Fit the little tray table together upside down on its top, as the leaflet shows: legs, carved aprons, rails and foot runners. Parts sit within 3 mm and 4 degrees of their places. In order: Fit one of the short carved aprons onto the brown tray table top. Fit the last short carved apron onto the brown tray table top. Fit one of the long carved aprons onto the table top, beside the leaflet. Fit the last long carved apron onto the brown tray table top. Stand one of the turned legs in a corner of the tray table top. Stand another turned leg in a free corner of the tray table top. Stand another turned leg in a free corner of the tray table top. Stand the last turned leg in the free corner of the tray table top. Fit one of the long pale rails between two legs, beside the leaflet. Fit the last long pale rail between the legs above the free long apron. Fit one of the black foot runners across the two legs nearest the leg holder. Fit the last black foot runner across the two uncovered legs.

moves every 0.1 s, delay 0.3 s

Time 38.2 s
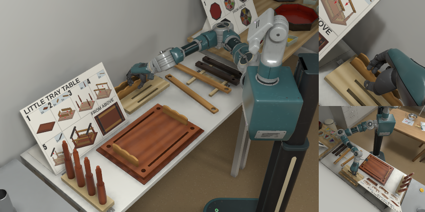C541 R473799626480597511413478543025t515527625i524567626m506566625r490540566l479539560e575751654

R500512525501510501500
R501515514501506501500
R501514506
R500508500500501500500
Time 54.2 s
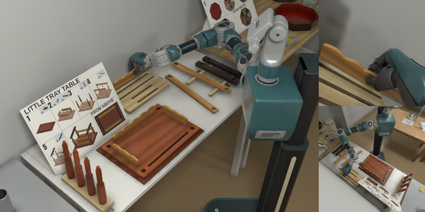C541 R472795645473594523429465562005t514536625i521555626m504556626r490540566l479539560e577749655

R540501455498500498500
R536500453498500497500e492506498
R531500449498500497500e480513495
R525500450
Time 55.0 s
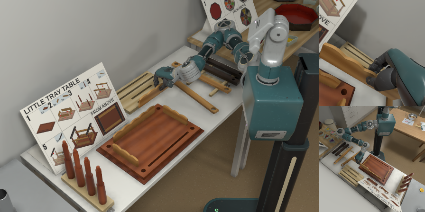C541 R501793610477596519428470563003t514538624i521556626m504556626r490540566l479539560e576751654

hold
R500500498
Re502496500
R501501499e502492500
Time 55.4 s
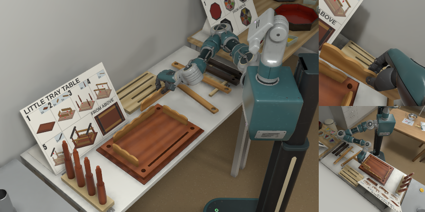C541 R503794606479596518428472563003t514538624i521556626m504556626r490540566l479539560e573753654

Re503489500
Re503488499
Re502485499
Re502485499
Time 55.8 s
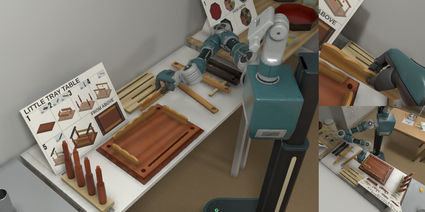C541 R503794606479596518428472563003t514538624i521556626m504556626r490540566l479539560e573752653

Re502485499
Re502485499
Re501486499
R502499499e501488499
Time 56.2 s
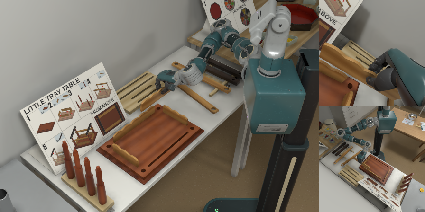C541 R503794606479596518428472563003t514538624i521556626m504556626r490540566l479539560e573747653

Re501490499
Re501492500
Re501495500
R500498499
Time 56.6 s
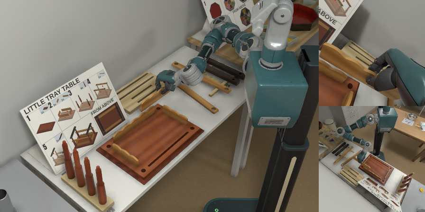C541 R503794606479596518428472563003t514538624i521556626m504556626r490540566l479539560e573742652

hold
hold
R506498476
R510498456499500499500
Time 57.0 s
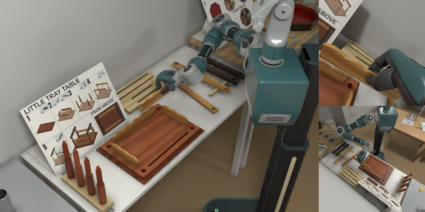C541 R503794606479596518428472563003t514538624i521556626m504556626r490540566l479539560e573740652

R509499457
R505499474
R504500484
R503500486499500499500
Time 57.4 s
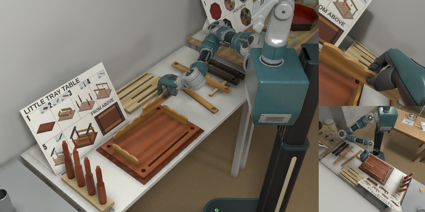C541 R505793595479596517427473563003t514538624i521556626m504556626r490540566l479539560e568746648

R502499485
R502499485e489504491
R502500481499500500500e477491492
R502500483e464470494
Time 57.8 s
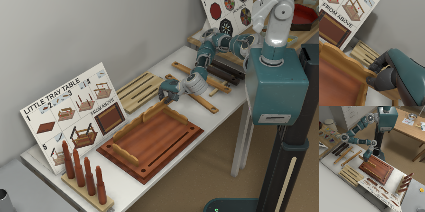C541 R506794589480597517427474564003t514538624i521556626m504556626r490540566l479539560e562753643

R502499482499500499500e453455490
R503498484e452450483
R504498482e457458479
R504499481e464469476
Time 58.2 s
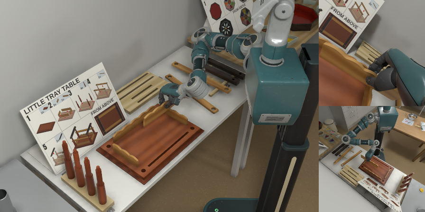C541 R506794582480597516427475564003t514538624i521556626m504556626r490540566l479539560e552750640

R504499480e469477473
R503499477500500498500e471481470
R505499465e463479456
R506499452499501498500e458478438
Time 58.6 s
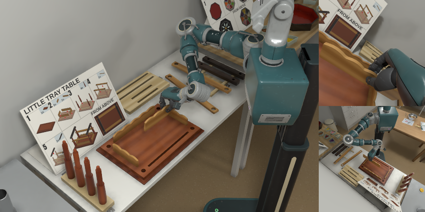C541 R507794575481597515427476564003t514538624i521556626m504556626r490540566l479539560e534733632

R507498446499500498500e463482434
R507500449499500498500e474490442
R507506459e484502456
R505513470499500499500e492511468
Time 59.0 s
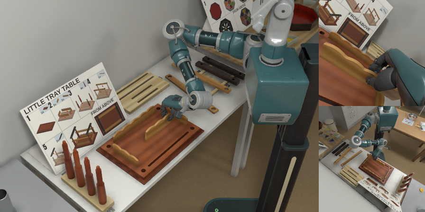C541 R509794560483597514427478565003t514538624i521556626m504556626r490540566l479539560e518725613

R503517483e497514483
R502516492e499510492
R501510498
hold
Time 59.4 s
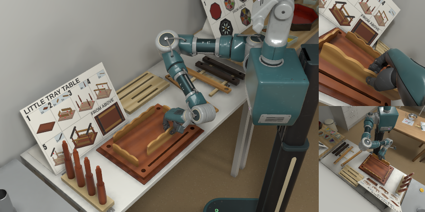C541 R511797544485598513426480565003t514538624i521556626m504556626r490540566l479539560e510725593

hold
R501499499
R501500499
R501510499500499498500
R500521499500497496500
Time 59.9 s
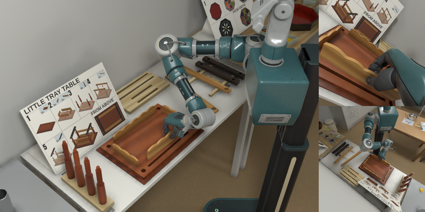C541 R511801544485598513426480565003t514538624i521556626m504556626r490540566l479539560e510728590

R500522499500498496500
R501515499
R501507498
R500504497
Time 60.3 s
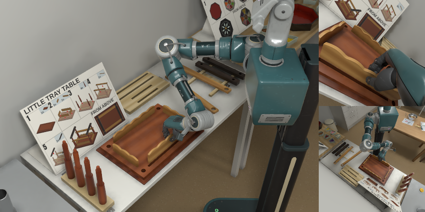C541 R511806544488598513424483563003t514538624i521556626m504556626r490540566l479539560e510730591

R500503498499500501500
R501504500
R502503500499500501500
hold
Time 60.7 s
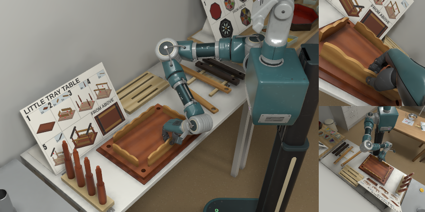C541 R510810543489599513424483563003t514538624i521556626m504556626r490540566l479539560e511733590

hold
hold
R501504500
R501509500499500501500e500502499
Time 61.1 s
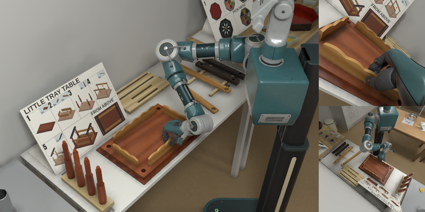C541 R511811543488599511424483563003t514538624i521556626m504556626r490540566l479539560e511734591

R502508500
hold
hold
Rt499502500m500498499
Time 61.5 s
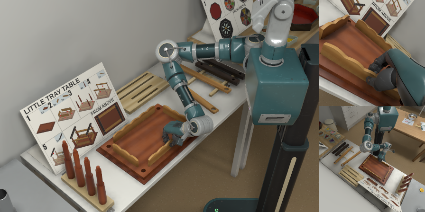C541 R511813543487599510424483563003t514538624i521556626m504556626r490540566l479539560e511734590

Rt499504500m499497499
Rt499506499m499495498
Rt499495499i499504500m500504500
Rt500497499m501504500
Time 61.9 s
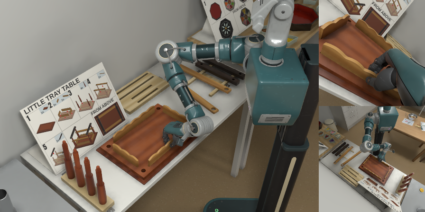C541 R511813543487599510424483563004t514537625i521556626m504556626r490540566l479539560e511734590

Rt501497498i499504500m501504500
Rt499494499i500504500m501504500
R500500499t498492499i501504500m500504499
Rt498494500i501504500m500504499
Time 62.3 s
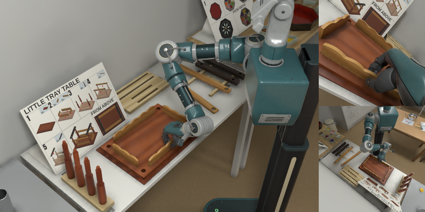C541 R511813543487599510424483563010t513534624i520559626m504559626r490540566l479539560e511734590

Ri501504500m500505500
Ri500504500
hold
Rm500501500
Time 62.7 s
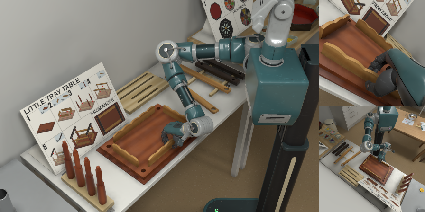C541 R511814543487599510424483563022t512527623i521564626m504564625r490540566l479539560e511734590

hold
Rt500501500
hold
R501495499t503501500i503498499m502499499
R501488499t504505500i502496499m502497499r500500498l500500499
R501479500t503500500i502499499m501500500r500500499l501500500
R501472500t501504500i500498500m500498500r500500499l500500499
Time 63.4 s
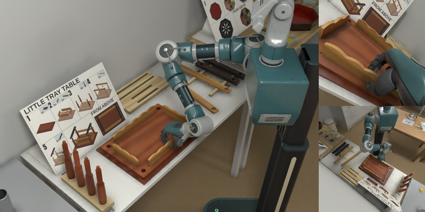C541 R511814543487599510424483563025t512527624i521567626m504567625r490540566l479539560e511734590

R501471499t500498501i501502501m500501501r500500501l500500501e498481505
R500475499
R500483499i500502500
R501492499m500501500
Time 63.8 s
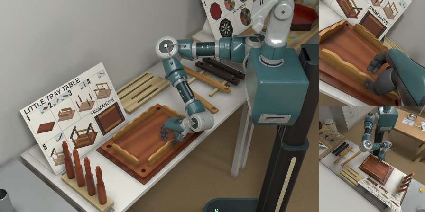C541 R511806543487599510424483563021t515529624i523564625m506565625r490540565l479539559e511731592

hold
hold
hold
hold
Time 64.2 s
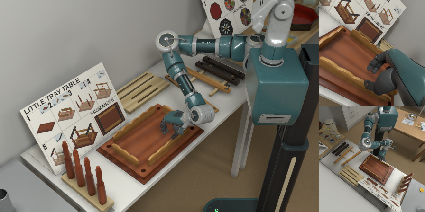C541 R511799543487599510424483563023t515528625i523566625m506566625r490540566l478539560e510726593

hold
R501500499
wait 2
R501500499 B500502499
B500508496
B500518491
B501528487
B501538482
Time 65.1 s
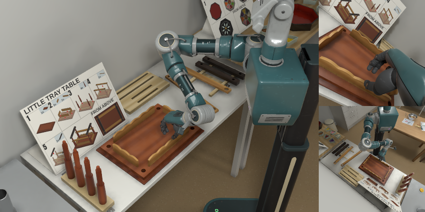C541 R511799543487599510424483563024t515528625i523566625m506566625r490540566l478539560e510726593

B502546478
B502553474
R501500499 B503559472
B503563470
